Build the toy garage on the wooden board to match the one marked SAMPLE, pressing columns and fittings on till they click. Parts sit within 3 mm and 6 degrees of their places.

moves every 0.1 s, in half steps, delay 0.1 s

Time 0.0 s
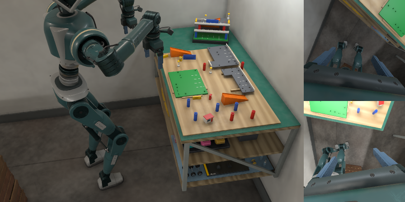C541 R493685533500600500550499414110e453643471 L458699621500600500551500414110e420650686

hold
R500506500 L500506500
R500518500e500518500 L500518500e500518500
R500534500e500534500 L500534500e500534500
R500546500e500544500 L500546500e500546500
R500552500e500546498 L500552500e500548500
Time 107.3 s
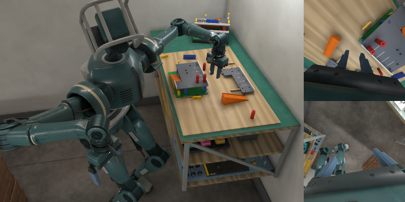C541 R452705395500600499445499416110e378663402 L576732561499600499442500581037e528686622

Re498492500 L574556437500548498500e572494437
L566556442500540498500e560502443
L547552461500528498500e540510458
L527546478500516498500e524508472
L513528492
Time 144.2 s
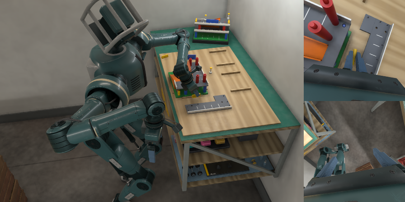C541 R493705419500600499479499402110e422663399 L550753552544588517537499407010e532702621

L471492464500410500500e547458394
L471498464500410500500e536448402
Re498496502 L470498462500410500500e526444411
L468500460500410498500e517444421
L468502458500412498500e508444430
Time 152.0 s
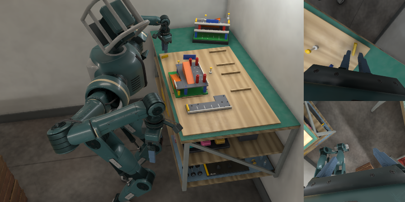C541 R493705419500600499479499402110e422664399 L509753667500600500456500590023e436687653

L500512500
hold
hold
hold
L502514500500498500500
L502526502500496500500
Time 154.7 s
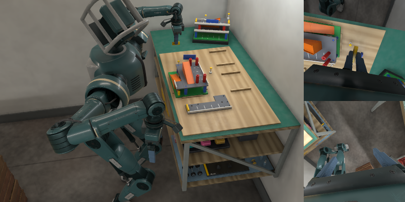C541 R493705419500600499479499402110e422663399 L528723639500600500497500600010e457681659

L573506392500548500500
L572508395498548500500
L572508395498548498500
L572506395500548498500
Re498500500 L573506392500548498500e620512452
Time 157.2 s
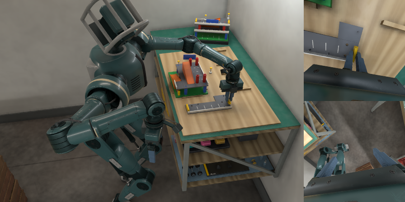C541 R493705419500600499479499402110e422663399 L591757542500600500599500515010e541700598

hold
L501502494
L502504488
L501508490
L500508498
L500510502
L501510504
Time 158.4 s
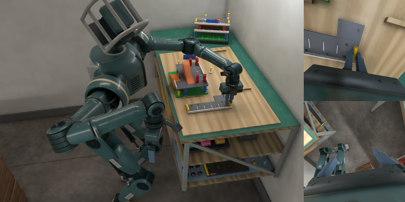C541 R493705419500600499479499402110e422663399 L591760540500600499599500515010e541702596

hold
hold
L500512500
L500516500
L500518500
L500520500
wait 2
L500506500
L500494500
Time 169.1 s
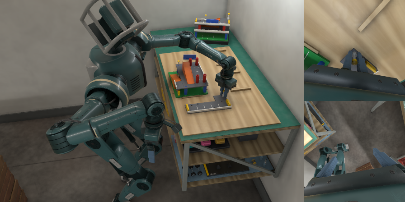C541 R492705418500600499479499402110e422663399 L588761557501600499562498421015e536701612

L500492502
hold
hold
hold
hold
hold
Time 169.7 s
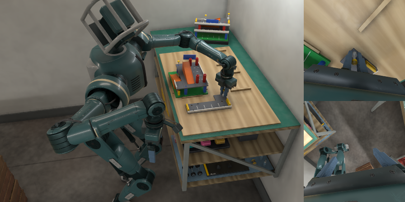C541 R493705419500600499479499402110e422663399 L588760558501600499562499421015e536700613

hold
hold
hold
L500500498
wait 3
L500504500
L500506500500500500511
L500506500
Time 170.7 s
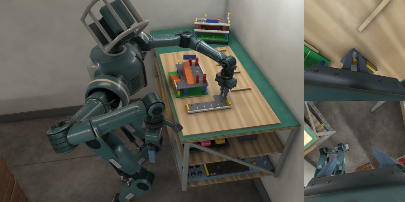C541 R493705419500600499479499402110e422663399 L588761557501600499562499421015e536700612

hold
hold
L500494500
L500466500
L500432502500498500500
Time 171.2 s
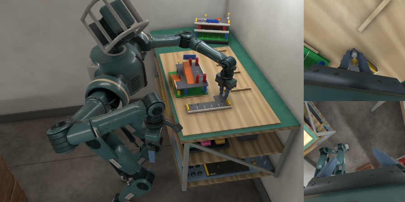C541 R493705419500600499479499402110e422663399 L588761557500600499562499421026e536700612

L493404509
L481392523500496502500
L459410554500494502500
L437438584500492500506
L426464600500492500500
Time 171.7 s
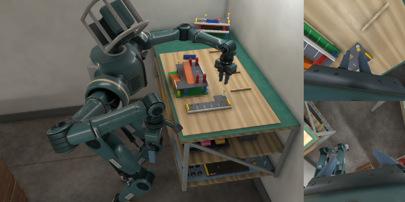C541 R493705418500600499479500402110e422663399 L584738563501600499564499423026e534691620

L422478604500492502500
L420484605501490504500
L420484605500490502500
L420484606500490502500
L420484606500490502500
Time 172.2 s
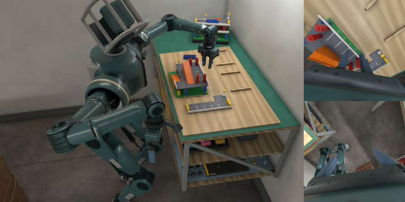C541 R493705419500600500479500402110e422663399 L565731591501600500570499429032e512688644

L420482606500490502500
L420482606500490502500
L420484606500490502500
L422488604500490502500
L426510600500492502500e386492508
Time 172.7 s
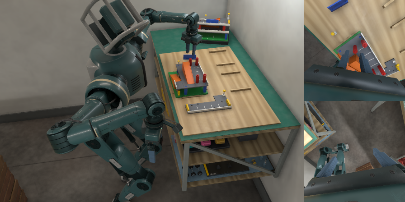C541 R493705419500600499479500402110e422663399 L544726619501600500576499435032e480685658

L432538591500492502500e399496498
L456574559e433496496
L479598525e469498498
L495592507
L498570502
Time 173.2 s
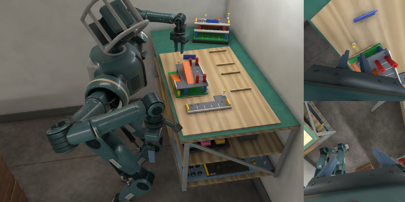C541 R493705419500600499479499402110e422663399 L531739638500600500580500440032e458683659

L498538500
hold
hold
hold
L500500500
hold
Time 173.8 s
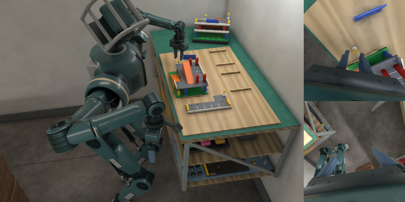C541 R493705419500600499479499402110e422663398 L531749638500600500580500440032e459683659

hold
L502518500500474500500
L502536500500452500500
L502548500500460500500
L500552500500480500500
L498546500
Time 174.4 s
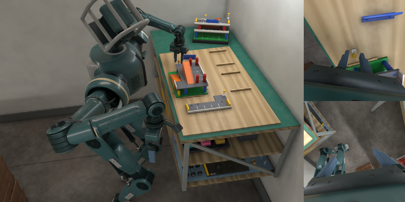C541 R493705419500600499479499402110e422663399 L531757638500600500592500461032e461682659

L498532500500498500468
L500516500
hold
hold
hold
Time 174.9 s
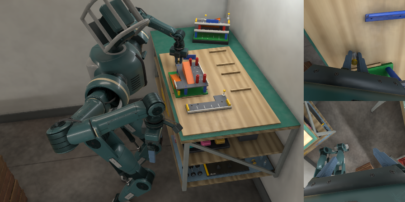C541 R493705419500600499479499402110e422663399 L531763638500600500593500463015e463682659

hold
L500494500
L500468500e490506497
Re498500502 L502434500e480506499
L500402500e477504497
L504382497e488498498
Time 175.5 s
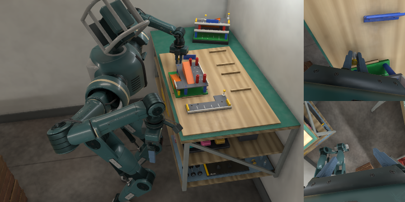C541 R493705419500600500479500402110e422663399 L531756638500600500593500463014e461683659

L504378485500494502500e504502499
L509384466500490502500e527506502
L518420429500486500500e553510504
L525458395500484500500
L529490377500482500500
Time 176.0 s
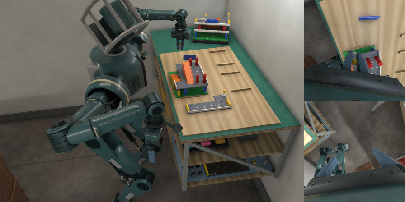C541 R493705419500600499479499402110e422663399 L532727631500600500595500469014e464684659

L528506373498482500500
L528512373498482500500
L530512372498480500500
L530514372500480500500
L530514372500480500500e625508443
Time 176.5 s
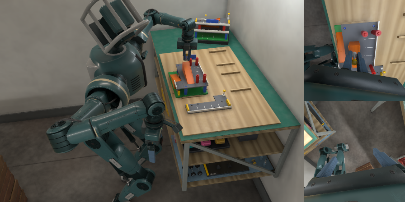C541 R493705419500600499479499402110e422663399 L539727597500600500599500485014e493686655

L528512375500480498500
L528510375500480498500
L528514375498480500500
L529518377498482500500
L527536383500484498500
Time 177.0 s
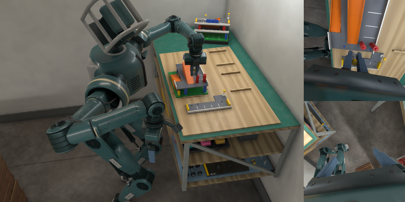C541 R493705419500600499479499402110e421663399 L546731564499600501600501503014e524689634

L524558398500486498500e556520411
L515584435500488498500
L508598473
L501592494
L500572502
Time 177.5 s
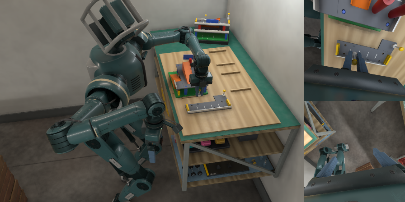C541 R493705418500600499479499402110e422663399 L551748541500600501599500515014e536696615

L500542502
L500518502
hold
L500502502
hold
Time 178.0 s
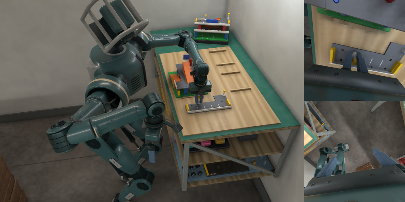C541 R493705419500600499479499402110e421663399 L551758541500600500599500515014e535701615

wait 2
L498500502
L494502503
L495506505
L497512505
L500514502
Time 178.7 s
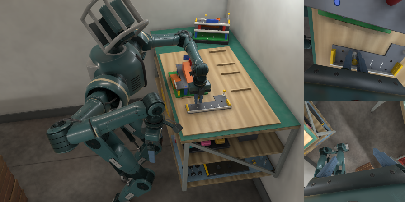C541 R493705419500600499479499402110e421663399 L550759542500600500599500515014e535701616

L502514500
L500510498
L500504498
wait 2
L500510500
L500516500
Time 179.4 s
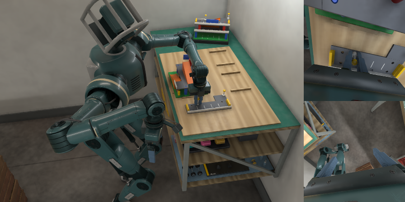C541 R493705419500600499479499402110e422663399 L550761542500600500599500515014e535702615

L500518500
L500520500
hold
L500518500
L500506500
L500494500
L500492500
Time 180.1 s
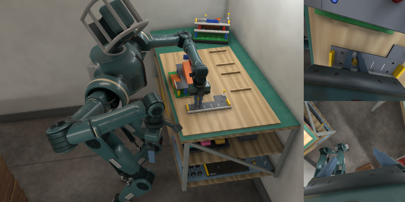C541 R493705419500600499479499402110e421663399 L550761542500600500599500515014e534702616

hold
hold
hold
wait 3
L500504500
L500508500500500500511
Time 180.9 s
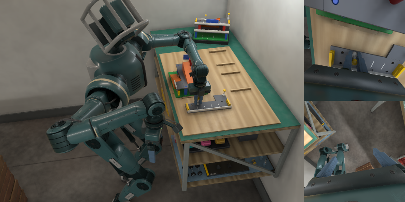C541 R493705419500600499479499402110e421663399 L550760542500600500599500515014e535702616

hold
hold
hold
L500496500
L500470500
L502442498500504500500
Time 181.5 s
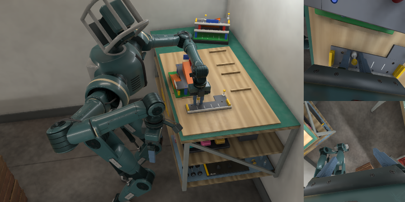C541 R493705419500600499479499402110e421663399 L550761542500600500599500515025e534702616

L507428495500524500500
L515432490500548500500
L524456484500568500500
L531480479500580500494
L533498477500584500500
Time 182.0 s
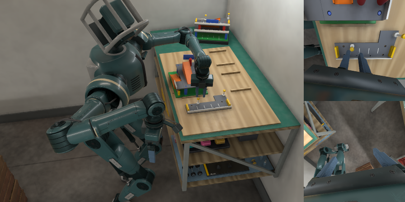C541 R493705419500600499479499402110e421663399 L553746540500600500599500483025e537695614

L535506479500586500500
L535512479500586500500
L533516477500586500500
L533522477500586500500
L533526479500582500500
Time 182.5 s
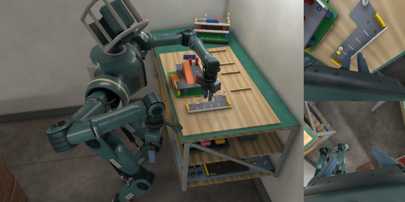C541 R493705419500600499479499402110e422663399 L562747534500600500558500418019e540695606

L524536484500560500500
L513542490500536500500
L504532497500516500500
L502512500
hold
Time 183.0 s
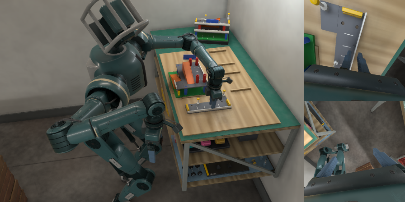C541 R493705419500600499479499402110e421663399 L567756530500600500514500401019e541698601

hold
hold
L500514498500502500500
L499528496
L499532496
L502522498
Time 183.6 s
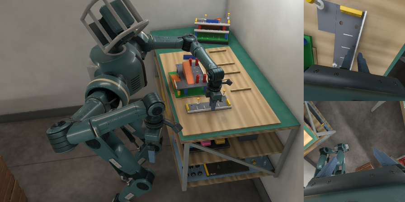C541 R493705419500600499479499402110e421663399 L567759530500600500514500401019e541699600

L500512500
hold
hold
L500500500500500500480
hold
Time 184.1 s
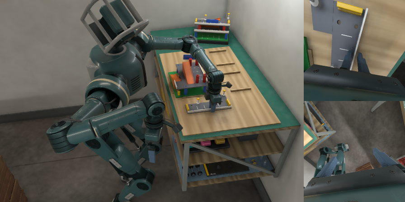C541 R493705419500600499479499402110e421663399 L567762530500600500514500401019e540701600

hold
hold
hold
hold
L500496500
L500470500
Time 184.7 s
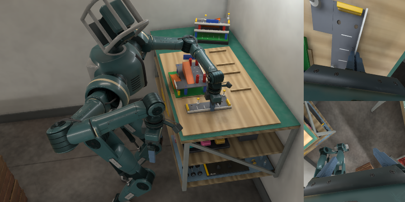C541 R493705419500600499479499402110e422663399 L567762530500600500514500401003e540701600

L502440500
L502416500
L500408500500498500500
L499406508500486500500
L497412519500472500500e498452516
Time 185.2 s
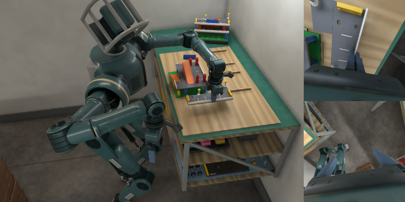C541 R493705419500600499479499402110e422663399 L567744530500600499515499401003e541694601

L494426531500464500500
L492440544500462500500
L492456554500462500500
L490468558500462500500
L489478560500460502500
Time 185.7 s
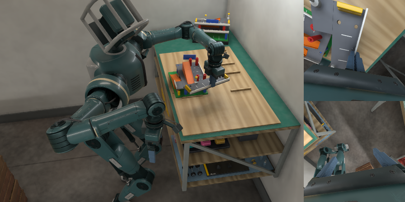C541 R493705419500600499479499402110e421663399 L565727541501600499547499412003e539685609

L489484562502460502500
L489484560500460502500
L488484558500462500500
L490484558500462500500
L490486558500460500500
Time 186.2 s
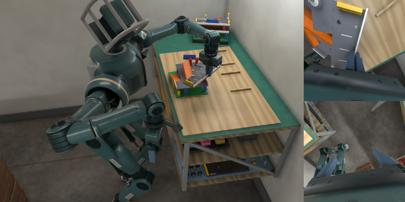C541 R493705419500600499479499402110e421663399 L563723557501600499576499434003e532683623

L488486558500460502500
L488486558500462502500
L490484560502462500500
L489484562502460500500
L489484562500460502500
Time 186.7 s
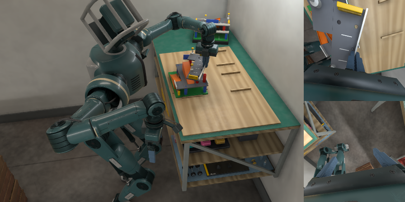C541 R493705419500600499479499402110e421663399 L560719573501600500594499466003e523683634

L489484564500460502500
L488486568500460500500
L486492571500462500500
L486512569500464500500
L489534560500470502500
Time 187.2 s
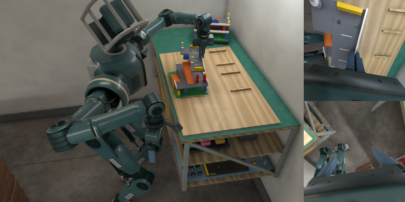C541 R493705419500600499479499402110e421663399 L557716591500600499600500502003e511683645

L493550535500482502500
L498552512
L500536500502500500500
L500516500
hold
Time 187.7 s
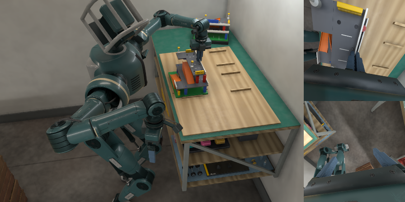C541 R493705419500600499479499402110e421662399 L556727597500600500599500514003e504685650

L500500500
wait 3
L517500504
L533504505
L529514506
L517522504
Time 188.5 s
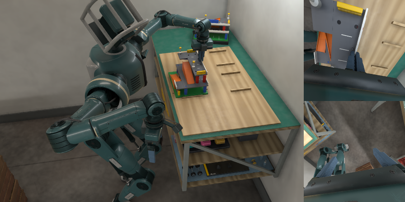C541 R493705419500600499479499402110e421662399 L560727598500600500599500514003e506686649

L506518501
hold
hold
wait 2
L498500500
L498502502
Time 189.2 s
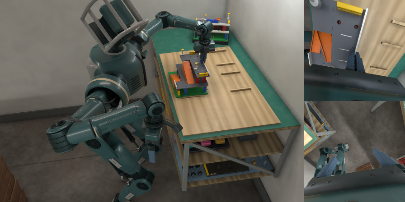C541 R493705419500600499479499402110e421662399 L562731598500600500599500514003e507686648

L500506502
L500508500
L500510500
L500510500
hold
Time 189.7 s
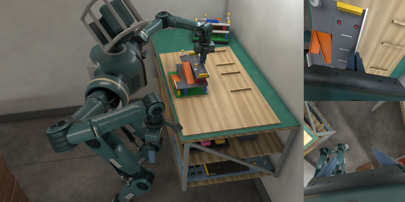C541 R493705418500600499479499402110e421662399 L562733598500600500599500514003e506687648

hold
hold
hold
L498500500500500500513
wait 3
L502494500
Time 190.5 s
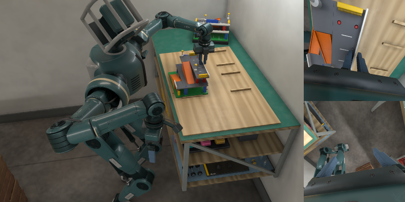C541 R493705419500600499479499402110e421662399 L562733598500600500599500514016e506687648

L502468500
L501440504500498500500
L494428529500484500500
L488436558500466500500
L481474592500448500500
